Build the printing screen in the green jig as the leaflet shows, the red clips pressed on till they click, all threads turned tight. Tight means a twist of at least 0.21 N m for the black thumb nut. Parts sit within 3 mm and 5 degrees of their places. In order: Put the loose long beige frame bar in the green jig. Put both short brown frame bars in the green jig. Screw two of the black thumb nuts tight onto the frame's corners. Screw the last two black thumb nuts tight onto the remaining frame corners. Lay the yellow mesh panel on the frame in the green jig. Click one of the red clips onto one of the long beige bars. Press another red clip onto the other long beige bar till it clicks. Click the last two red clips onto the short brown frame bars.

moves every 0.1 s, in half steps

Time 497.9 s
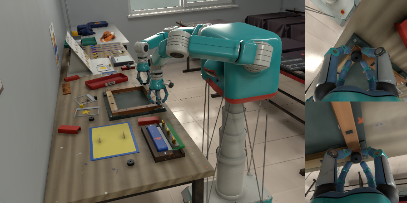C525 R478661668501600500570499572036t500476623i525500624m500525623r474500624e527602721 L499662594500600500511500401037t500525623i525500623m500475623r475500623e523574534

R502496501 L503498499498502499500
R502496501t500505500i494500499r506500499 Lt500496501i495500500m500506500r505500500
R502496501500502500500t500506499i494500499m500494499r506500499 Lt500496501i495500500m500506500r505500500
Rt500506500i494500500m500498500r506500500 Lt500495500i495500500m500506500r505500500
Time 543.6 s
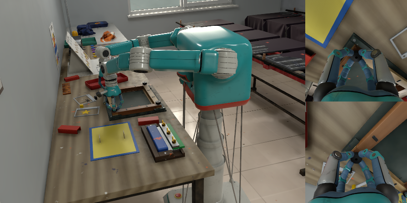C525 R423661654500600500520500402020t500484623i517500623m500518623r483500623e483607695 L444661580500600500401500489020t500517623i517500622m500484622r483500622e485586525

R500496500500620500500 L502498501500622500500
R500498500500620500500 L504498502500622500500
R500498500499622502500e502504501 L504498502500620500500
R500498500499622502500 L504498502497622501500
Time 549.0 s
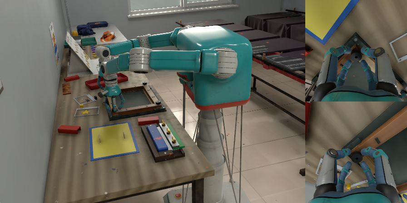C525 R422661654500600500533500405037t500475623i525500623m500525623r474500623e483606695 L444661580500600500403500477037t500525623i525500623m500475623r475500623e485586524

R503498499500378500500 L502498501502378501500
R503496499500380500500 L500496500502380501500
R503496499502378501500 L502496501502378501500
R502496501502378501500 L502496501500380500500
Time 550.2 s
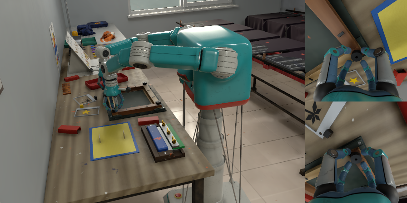C525 R422661654500600500585500552037t500475623i525500623m500525623r474500623e482603695 L444661581500600500543500410037t500525623i525500623m500475623r475500623e486581527

R503496499t500504500i496500500m500497500r504500500 L503496499t500495500i496500500m500505500r504500500
R503496499500502500500t500505500m500496500r505500500 L504498497501502498500t500494500i495500500r505500500
Rt500505500i496500500m500496500r505500500 Lt500494500m500505500r505500500
Rt500505500i496500500m500496500r506500500 Lt500494500i495500500m500506500r505500500
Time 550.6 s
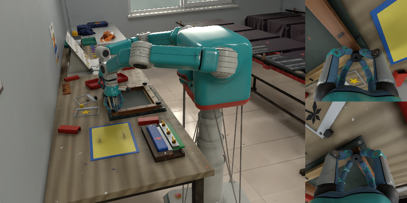C525 R422661654500600500586500551030t500479623i521500623m500522623r478500623e482603695 L444661580501600500542500409027t500519624i521500623m500479623r479500623e486581527

R502496501500502500500t500505500i496500500m500496500r505500500 Lt500494500i495500500m500506500r505500500
R502496501500506500500t500505500i496500500m500496500r506500500 L502496501499506502500t500499499i495500500m500501499r501500499
R502498501500522500500t500500499i498500500m500501500r500500499 L502496501499524502500t500497498i498500499m500504498r503500498
R502498501500546500500t500506497i492500496m500491496r510500495 L502498501500546500500t500491495i490500495m500513494r512500495
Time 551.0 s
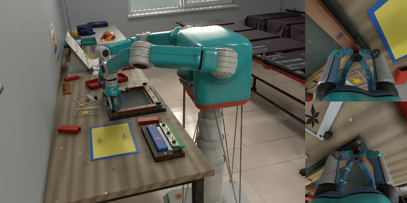C525 R422661654500600500591500541026t500481623i519500624m500521623r480500624e482603695 L444661580500600500530500405024t500518624i518500623m500480624r480500623e486581527

R502498501500578500500t500512493i483500491m500483491r519500490 L502498501500578500500t500485493i483500491m500520490r520500491
R502498501500604500500t500514493i481500490m500480490r522500489 L502496501500604500500i485500492m500518491r518500491
R502496501499616502500t500511495i485500493m500484493r517500492 L502496501500616500500i484500492m500519491r518500491
R502496501499620502500m500485493 L502496501500620500500t500485492i482500490m500521489r520500489
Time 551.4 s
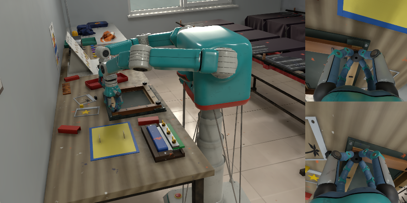C525 R422661654500600500597500477022t500483622i517500622m500519622r482500623e483605695 L444661580500600500466500406022t500517623i517500623m500481623r481500623e485584525

R503496499500618500500 L504496502500620500500t500483491i480500489m500523487r522500488
R503496499500618500500e500502500 L504498502499620502500i479500488m500524487r523500488
R501496498500618500500 L504498502499618502500
R501496498500620500500t500512494i483500491m500483491r519500490 L504496502498620499500m500523487
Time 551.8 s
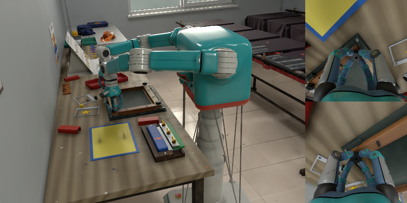C525 R423661654500600500534500406022t500483623i518500623m500519622r482500623e483606695 L443661580500600500403500477021t500517623i517500622m500482623r482500623e485586524

R501496498500620500500t500511495i484500492m500484492r518500491 L504498502498620499500
R501496498500620500500t500513494i482500490m500482491r519500490 L504498500500620500500
R501496498500618500500t500514493i480500489m500480490r521500489 L504498500500620500500
R500496500499620502500t500515492i479500488m500479489r522500487e500502500 L504498500498622499500
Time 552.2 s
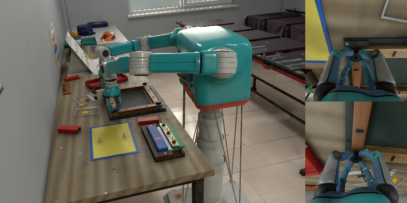C525 R423661654501600500459500409022t500483623i518500622m500518622r482500623e483608695 L443661580500600501415500552021t500517623i517500622m500482623r482500623e484588523

R500496500499620502500m500480489 L506498501498620499500
R500496500500620500500 L506498501498618499500
R500496500500620500500 L505498498500620500500
R500496500499620502500 L505498498500620500500
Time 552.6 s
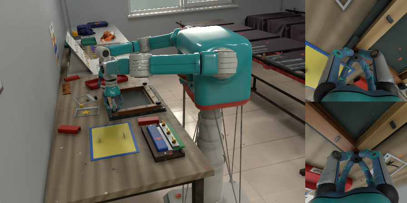C525 R423661654500600500401500486021t500483623i518500622m500518622r483500623e483610694 L443661580500600501498499600021t500517623i517500622m500482623r482500623e484590522

R500496500501618503500 L505498498498620499500
R500496500502618501500 L505498498497620501500
R499496502500620500500e500508496 L505498498497620501500
R499496502499620502500 L505498498498620499500
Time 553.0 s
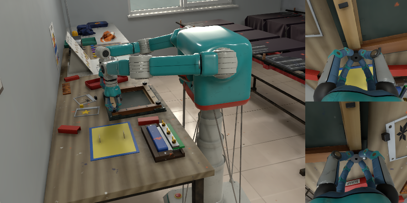C525 R423661654501600500426501567021t500483623i517500622m500518622r483500623e483612694 L444661581500600500576500565021t500517623i517500623m500482623r482500623e484591522

R499498502501620503500 L504498497498620499500
R499498502502620501500 L504498497498620499500
R499496502500620500500 L504500497498620499500
R499498502500620500500e502512496 L504500497498620499500
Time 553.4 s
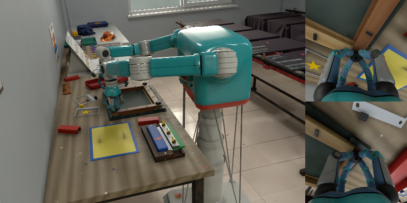C525 R423661654500600499504501600022t500483623i517500622m500518622r482500623e484615692 L444662581500600500598500483021t500516623i517500622m500482623r482500623e484593522

R501498503500622500500 L504498497500622500500
R501498503502614501500 L501500498500614500500
R501496503502572501500 L501500498500570500500
L504498502498528499500
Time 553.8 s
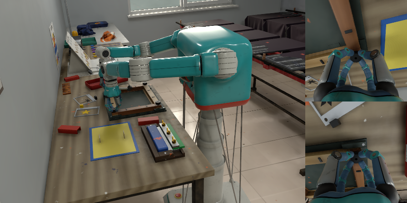C525 R423661654500600500563500578021t500484622i517500622m500518622r483500622e484618692 L444662580500600501569500427021t500515623i516500622m500481623r482500623e484594521

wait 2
R500498500t500511495i485500493m500485493r517500492 L504500502t500488494i485500492m500519491r518500491
Rt500504498i495500498m500495498r506500498 Lt500496499i495500498m500507498r506500498
R500496500t500499500i501500500m500501500r499500500 L502498501t500501500i501500500m500499500r499500500
R502492501t500498500i502500500m500502500r498500500 L502492501t500502500i502500500m500498500r498500500
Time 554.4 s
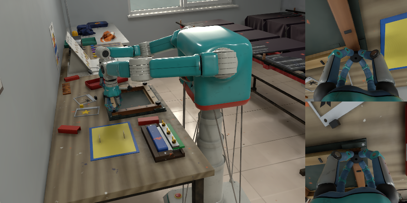C525 R423661654500600500563500577023t500483623i517500622m500519622r481500623e484618691 L444662580501600500568500427023t500516623i517500622m500480624r481500624e484594522

R502488501t500497500i503500500m500503500r497500500 L502474501t500503500i503500500m500497500r497500500
R502484501t500496500i504500500m500504500r497500500 L502452496502498501500t500504500i504500500m500496500r497500500
R502474501t500491500i508500500m500508500r492500499 L503432477501480503500t500512500i512500501m500489500r489500500
R501466498i508500501r493500500 L502424449500460500500t500520500i520500501m500482500r482500500
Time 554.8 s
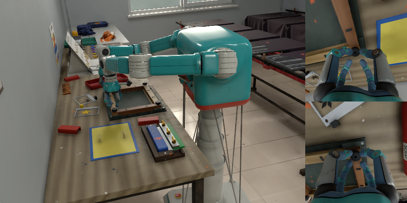C525 R422658654500600500564500577032t500478623i522500622m500523622r477500623e484617692 L444653578500600500572500430034t500522624i522500623m500475624r476500624e484588518

R501462498t500494500m500505501 L502442413500446500500t500525499i526500500m500476499r476500499
R503458499i504500501 L503468385500440500500t500527500i529500500m500473500r473500500
R503456499e495476504 L505488372500438500500t500527499i529500499m500472499r471500499
R502456501r499500500 L506496370501438498500t500527499i528500499m500473499r472500499
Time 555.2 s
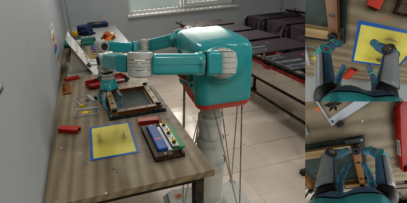C525 R422651654500600500564500577043t500472623i528500623m500528623r472500623e483613692 L444645559500600500592500461086t500550624i549500624m500450624r451500624e486581496

R502458501 L506502370501438498500t500518499i519500499r481500499e530488398
R502458501 L505510372500438500500e534492407
R503460499 L505526395500444500500t500503500e530504428
R502466501e496476503 L505542424500456500500
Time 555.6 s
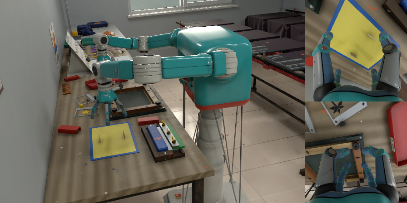C525 R422642654500600500564500577043t500472623i528500623m500529623r472500623e481609692 L445647532500600501600500507126t500572623i572500623m500428623r427500623e493580476

R502476501e497474505 L503544459498476499500
R502484501e499478506 L502538483
R502492501e499492502 L501520498
L502504501
